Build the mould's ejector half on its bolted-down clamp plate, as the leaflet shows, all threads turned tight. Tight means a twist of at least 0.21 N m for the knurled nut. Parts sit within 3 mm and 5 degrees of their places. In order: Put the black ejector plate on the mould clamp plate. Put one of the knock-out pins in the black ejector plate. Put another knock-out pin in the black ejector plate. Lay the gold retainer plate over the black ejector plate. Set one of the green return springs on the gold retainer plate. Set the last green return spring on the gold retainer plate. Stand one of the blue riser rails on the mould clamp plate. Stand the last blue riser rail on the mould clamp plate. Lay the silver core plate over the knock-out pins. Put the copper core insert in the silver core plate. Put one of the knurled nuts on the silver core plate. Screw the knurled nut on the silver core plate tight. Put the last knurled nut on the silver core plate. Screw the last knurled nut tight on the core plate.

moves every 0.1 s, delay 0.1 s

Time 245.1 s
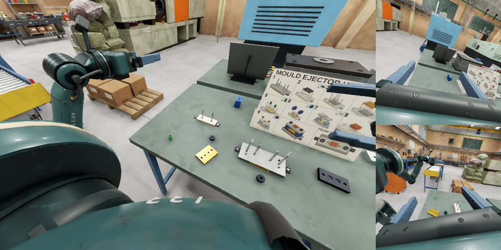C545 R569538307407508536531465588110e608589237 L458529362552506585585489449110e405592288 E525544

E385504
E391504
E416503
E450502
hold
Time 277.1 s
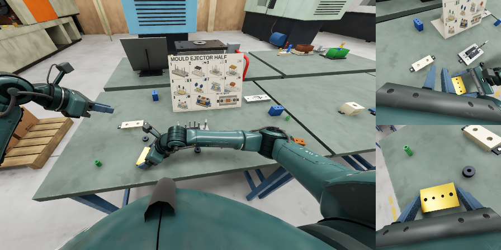C546 R457618321435574514521500598086e568580309 L430572341542570557581500441014e384578254 E491546

R500500500500500500490
R501494501500501500490 L497504495500498500525
R503482502500502500490e503491505 L491511486500497500500
R507472504500506501500e505489506 L485518477500495500500
R513470507500512500500e507492503 L481523469500494500500
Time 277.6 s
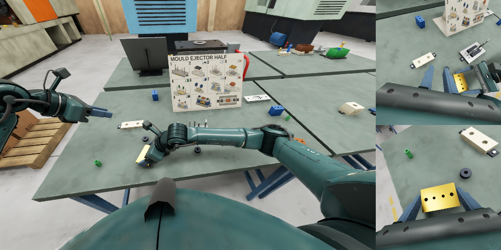C546 R458611322436574517526500597086e569577310 L426576335539570559583500445032e381579244 E491546

R516471509500516500500e507495501 L480526466500493500500
R517472510501517500500e506494502 L479527465500492500500e496502444
R518474510501518500500e504494503 L478528465499492500500e504506445
R519474511500518500500 L479529465499493500500e512510447
R520476511500518500500 L479528466499493500500e520514449
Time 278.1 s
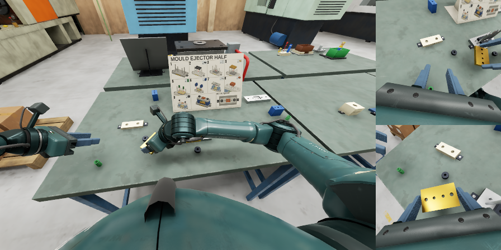C546 R468597327445574538556500583086e572574311 L415591316531570564590500457039e381581213 E491546

R521479511500517500500 L480527468499493500500e525515454
R523482512501517500500 L485526476499495500500e522512464
R525485512501517500500 L493523488500497500500
R527490513500518500500 L498516497
R529495514500518500500 L500508500499499500500
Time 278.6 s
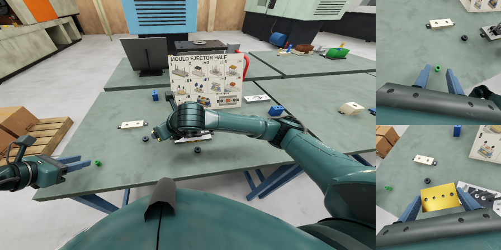C546 R482588334460574554580500560086e575571312 L408603306526570566593500464039e391587198 E491546

R531498514500517500500 L500502500
R532499514500517499500
R532500514501518499500
R532500513501518500500e514491499
R530500512500516500500e516482502
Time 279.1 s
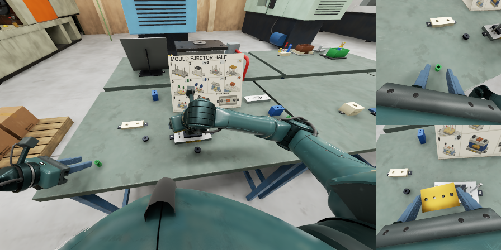C546 R499588342481573565596499529086e582570310 L408604306525571566593500464039e391587198 E491546

R527500511500514499500e514482503
R518503507500510499500e509489502
R508507503e505498499
R502507500500501500500e502502498
Re501501499
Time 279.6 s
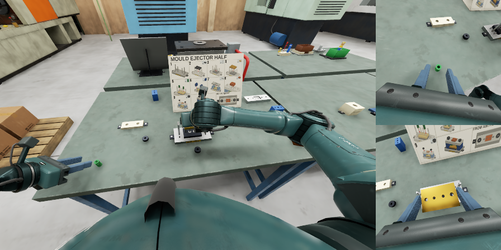C546 R508590345491574567599499514086e586565310 L408604306525571566593500464039e391587198 E491546

hold
hold
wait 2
R499500508
R497500516501500501500
R497500518
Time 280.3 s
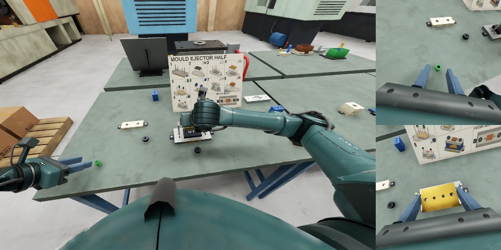C546 R507591349491574567599499514086e586565311 L408604306525571566593500464039e391587198 E491546

R498500515500500501500
R499502508500500501500
R500505502
R500507500
R500506499
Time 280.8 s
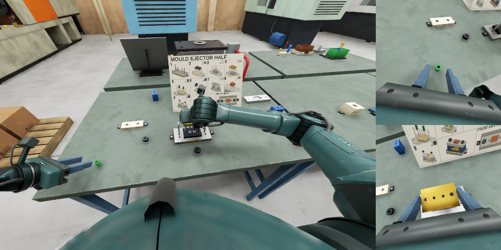C546 R506594353490573567599500514086e586566310 L408604306525571566593500464039e391587198 E491546

R500503499
hold
hold
R500505500
R500511500
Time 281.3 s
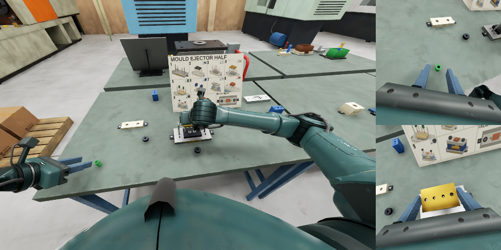C546 R506596353490573567599500514086e586567310 L408604306525571566593500464039e391587198 E491546

R501517499
R501521499
R500524500
R500523500
R500517500
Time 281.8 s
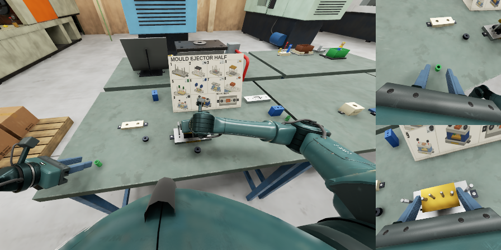C546 R506608353490573567599500514086e587572307 L408604306525571566593500464039e391587198 E491546

R500510500
R500504500
hold
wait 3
R500500500500500500510
R500500500500500500505
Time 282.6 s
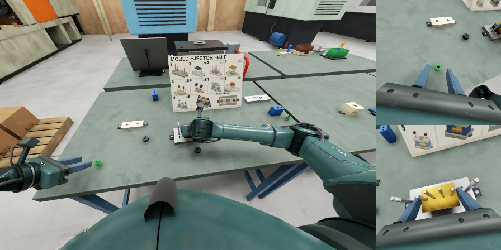C546 R506611353490573567599500515086e587574306 L408604306525571566593500464039e391587198 E491546

hold
hold
hold
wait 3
R502491491e503494502 L504510507
R505480483 L508519514
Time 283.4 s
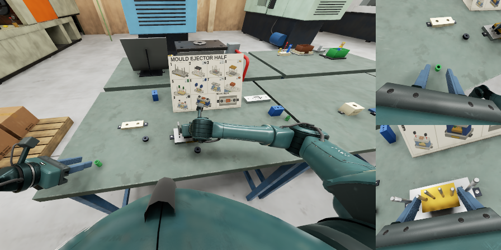C546 R507610353490573567599500514091e588573307 L409605307525571566593500464039e391588199 E491546

R513472486500501500500 L508520513
R522468493500502500500 L506518510500500500488
R531467501501503500500 L504517507
R537467509501504499500 L502515505
R540470512500505499500 L501508502
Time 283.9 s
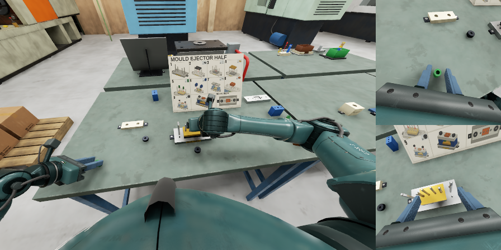C546 R518593349492573568599501511091e599564304 L412615313525571566593500464027e393591203 E491546

R541474512501505500500
R544479513501505500500 L500500500
R547484514501505500500
R549491515501504500500
R549498514501504499500e529485470
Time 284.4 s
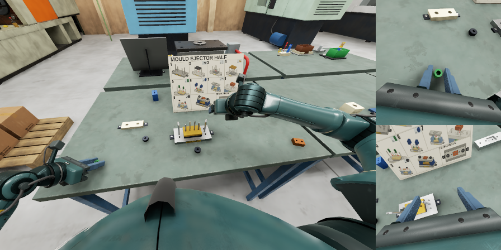C546 R543581356498572570600501502091e616555292 L412617313525571566593500464027e393592203 E491546

R549503514501505499500e525484471
R548507514501505500500
R548509514501505500500
R546510513500504500500
R538509511500503500500
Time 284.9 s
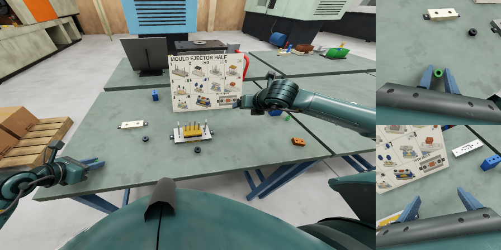C546 R570584364505571570600500493091e627548277 L412616313525571566593500464027e393592203 E491546

R528508508501503500500
R515504504
R504501501
hold
hold
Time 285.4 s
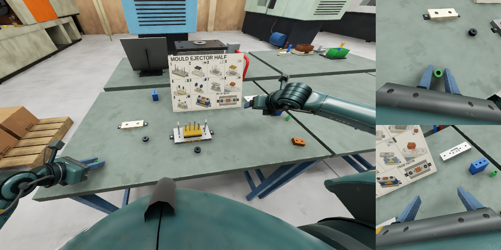C546 R580587367507570571599500490091e629547273 L412616313525571566593500464027e393592203 E491546

hold
L500500500500500500472
hold
hold
hold
R502500500500500500460 L501498500
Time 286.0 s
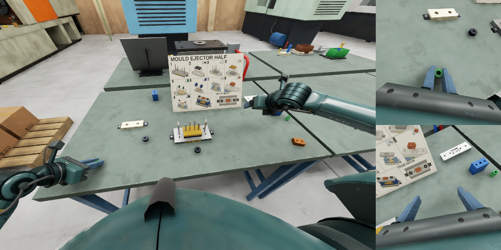C546 R580587367507570571599500490091e629547273 L412616313525571566593500464017e393592203 E491546

R512503501500500500460 L503488501500501500500
R524505503500500500460 L507477503500503500500
R535508504500500500461 L519470508500508500500
R543510505 L532467514501513500500
R547510505 L538466516500515500500
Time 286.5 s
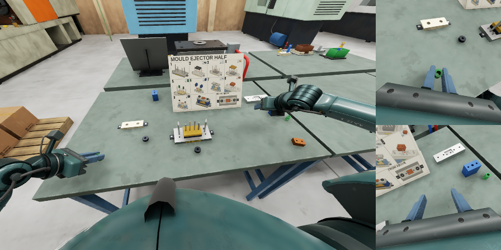C546 R595590368507570571599500490052e632543267 L420604317532571563589500454016e387589212 E491546

R547509505 L539465516500515500500
R546509505 L539467516500515499500
R546510505 L541470517500516499500e504500554
R547510505 L544474518500516500500e512503556
R547510505 L546478519501516500500e517502556
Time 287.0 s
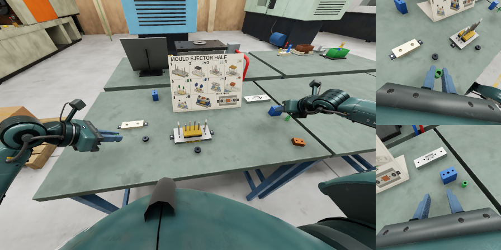C546 R621596371507571570599500490040e634539261 L443587326549571550572500430016e387587241 E491546

R543510505 L548485520501516500500e522502553
R538510506 L548492520500516500500e527501549
R526512506 L548497520500515499500
R513513506 L548501520501515499500
R505509503 L548504521501515500500
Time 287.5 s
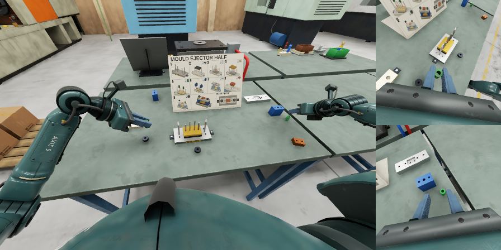C546 R638602374507571570599501490040e633542263 L470583337562571533547500412016e401587268 E491546

L548505520500514500500
R500500500 L548507519500514499500
L546510519501514499500e538495526
L541511518501513500500e536494522
L533510514500510500500
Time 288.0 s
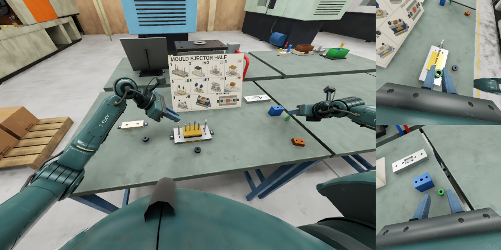C546 R639603374507571570599500490040e633542263 L495588348569571515521500402016e421583284 E491546

L518510508500506499500
L505510503
L500507501
hold
hold
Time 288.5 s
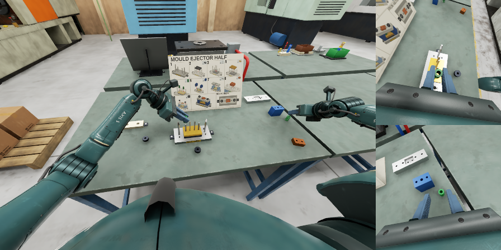C546 R638603375507571570599500490040e633542264 L500592350570571511516500401016e425583286 E491546

hold
hold
L500507500
L501513500
L501516500
L500516500
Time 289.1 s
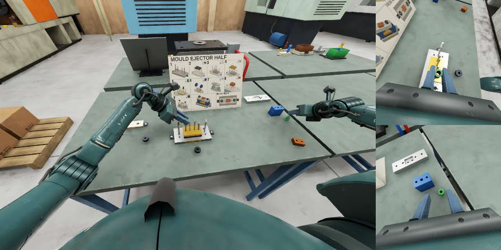C546 R639603375507571570599500490040e633542264 L500597350570571511516500401016e425585285 E491546

L500521500
L500525500
L500521500
L500512500
L500506500
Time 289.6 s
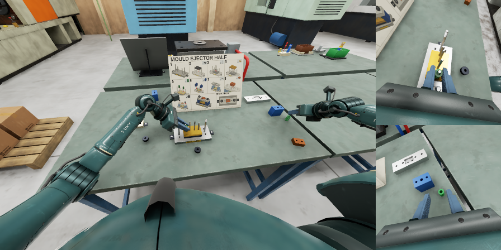C546 R639603375507571570599500490040e633542264 L500607350570570511516500401016e425588282 E491546

hold
hold
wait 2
L500501500500500500510
hold
hold
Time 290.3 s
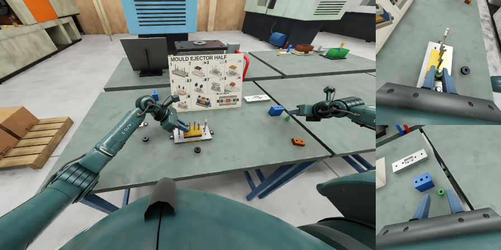C546 R639603375507571570599500490040e633542264 L500608350570571511516500401026e425589282 E491546

hold
L500499500
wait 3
R503510507 L490490499
R505520514 L478480497e486497498
R504522515 L466478495500498500500e479498494
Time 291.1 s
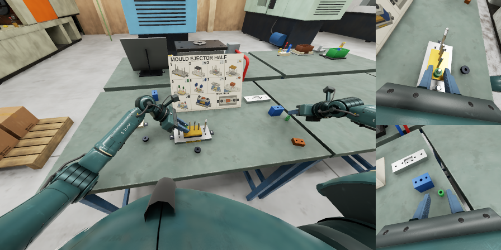C546 R639606377507571570599500490040e631545267 L497605350570571512516500401026e422588281 E491546

R504518511500500500488 L458481493500496500500
R502516507 L452485492500495500500
R501515505 L449488492500494500500
R500509503 L448490492499494500500
L448490492499494500500
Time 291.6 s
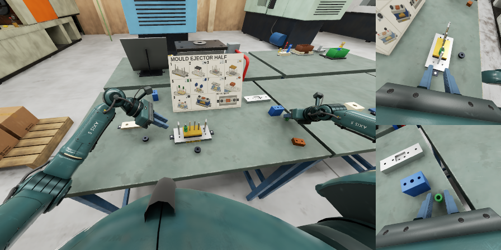C546 R640615382507571570600500490028e629551272 L472595346568571518525500403026e405586272 E491546

L448490492500494500500e474496479
L447490492500494500500e476495478
R501500500 L448490493500494500500e476492479
L449490492500494500500e477490480
L458492493499495500500
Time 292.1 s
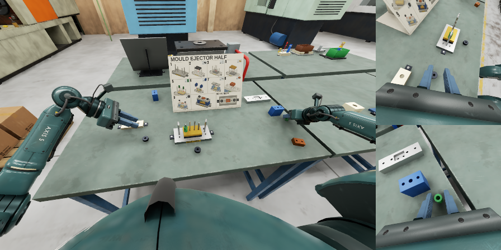C546 R641616382507571570600500490028e629551272 L443589341566570526537500407026e390582259 E491546

L468494495500497500500
L483497498500498500500
hold
hold
hold
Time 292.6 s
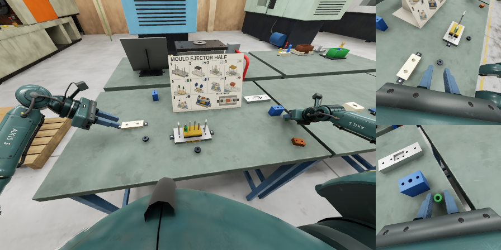C546 R641616382507571570600500490028e629551272 L431587339565570529541500409026e387580256 E491546

L500500500
R500500500500500500472
hold
hold
hold
hold
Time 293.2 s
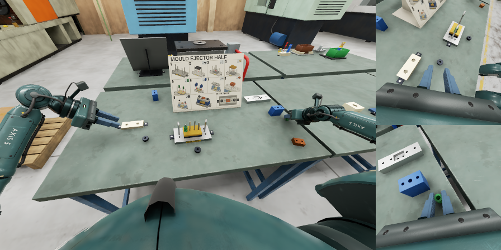C546 R641616382507571570600500490016e629551272 L432587339565570529541500409026e387580256 E491546

hold
R497494500
R493482499500498500500
R484474497500493499500
R471473495500487500500
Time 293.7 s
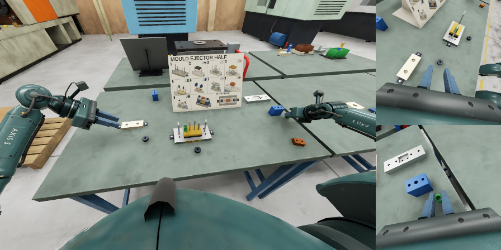C546 R637609381504571570600500495016e630548270 L432587339565570529541500409026e387580256 E491546

R462474494500483500500
R459475493500482500500
R458475492500482500500
R458475492500481500500
R458476492500481501500
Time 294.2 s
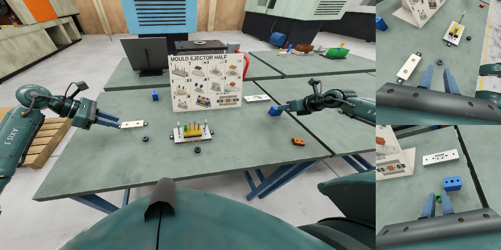C546 R615595377481571568596499528016e632543265 L432587339565570529541500409026e387580256 E491546

R459476492500482501500
R458479491500482500500
R456482491500482500500
R456486491500482500500
R456490491500482500500
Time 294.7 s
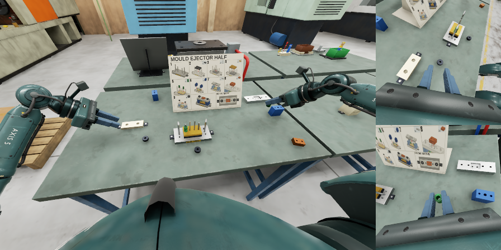C546 R591584372459571557580499559016e632543267 L432587339565570529541500409026e387580256 E491546

R454494490499482501500e496503513
R453497489499482500500
R453498489500481500500
R454501489500482500500
R453501489500482501500
